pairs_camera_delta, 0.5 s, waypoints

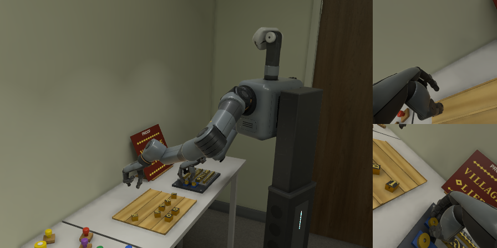R 0 303 1801, -4 97 26, -96 -11 25, 17, tips 11 28 123, 25 61 124, 6 64 125, -14 43 57. L -242 276 1529, -5 96 28, 97 11 -19, 16, tips 16 -24 123, 25 -68 125, 6 -44 75, -13 -40 66. Base. Camera 1613, 2 -96 -27

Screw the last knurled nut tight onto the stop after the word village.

R: position x=+1 y=+0 z=+1 rotation rx=+0.0 ry=+0.1 rz=-0.1 grip=+12 thumb thumb_x=+5 thumb_y=-4 thumb_z=+0 index index_x=+1 index_y=+10 index_z=+0 middle middle_x=+0 middle_y=+5 middle_z=+0 ring ring_x=+0 ring_y=-1 ring_z=+5 | L: position x=+0 y=+0 z=+1 grip=+1 thumb thumb_x=+0 thumb_y=+0 thumb_z=+0 index index_x=+0 index_y=+0 index_z=+0 middle middle_x=+0 middle_y=+0 middle_z=+0 ring ring_x=+0 ring_y=+0 ring_z=+0 | base forward=+0 left=+0 turn_left=+0.0
